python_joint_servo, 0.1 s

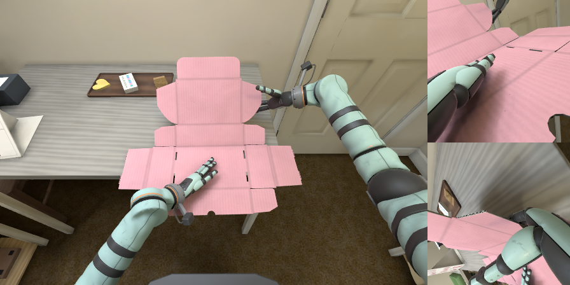R joints 55 33 -18 59 127 -86 113, 634 -121 939, 0 98 18, 31 17 -93, 81, tips 13 -11 103, 18 91 104, 4 94 104. L joints 7 14 -28 117 38 -60 40, 407 15 772, 5 -53 -84, -94 26 -22, 27, tips 47 -87 62, 23 -121 81, 10 -134 79. Torso joints 218. Base. Head 0 43. Camera 154 -1 1333, 61 0 -79, 0 -100 0
right.servo_j([0.954, 0.574, -0.315, 1.024, 2.212, -1.493, 1.970])
right.gripper.move(0.081)
right.move_thumb(0.013, -0.011, 0.103)
right.move_index(0.018, 0.091, 0.104)
right.move_middle(0.004, 0.094, 0.104)
left.servo_j([0.123, 0.247, -0.486, 2.035, 0.663, -1.043, 0.698])
left.gripper.move(0.027)
left.move_thumb(0.047, -0.087, 0.062)
left.move_index(0.023, -0.121, 0.081)
left.move_middle(0.010, -0.134, 0.079)
torso.move(0.218)
base.move(0.000, 0.000, 0.000)
head.move(-0.002, 0.753)

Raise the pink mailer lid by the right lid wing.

right.servo_j([0.968, 0.653, -0.357, 1.128, 2.313, -1.595, 2.172])
right.move_thumb(0.013, -0.011, 0.104)
right.move_index(0.018, 0.089, 0.104)
right.move_middle(0.004, 0.088, 0.105)
left.servo_j([0.136, 0.245, -0.484, 2.020, 0.687, -1.082, 0.720])
left.gripper.move(0.012)
left.move_thumb(0.046, -0.087, 0.063)
left.move_index(0.023, -0.120, 0.082)
left.move_middle(-0.002, -0.125, 0.088)
